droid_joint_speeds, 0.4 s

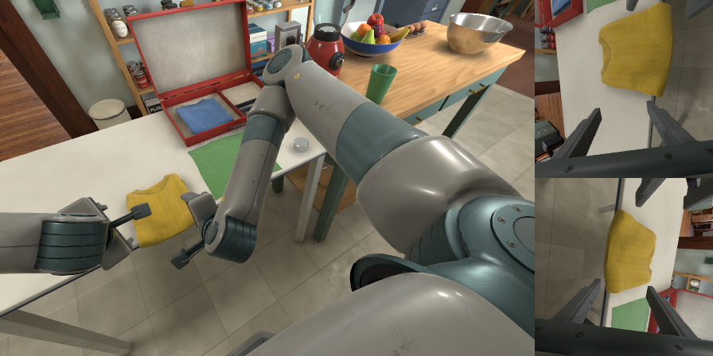R joints 88 18 -127 142 16 -100 42, 509 -69 68, 77 10 -63, 63 -1 78, 86. L joints 97 25 -119 136 40 -87 41, 553 103 101, 64 3 -77, -75 -17 -64, 86. Torso joints 686. Base. Camera 120 -42 607, 54 -36 -76, -55 -83 0

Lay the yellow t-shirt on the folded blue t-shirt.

[-0.04, 0.00, -0.03, -0.03, -0.06, 0.01, 0.00, 0.30, -0.28, -0.23, -0.30, 0.12, -0.71, -0.33, 0.08, 0.29, 0.000, 0.000, 0.000, 0.000]
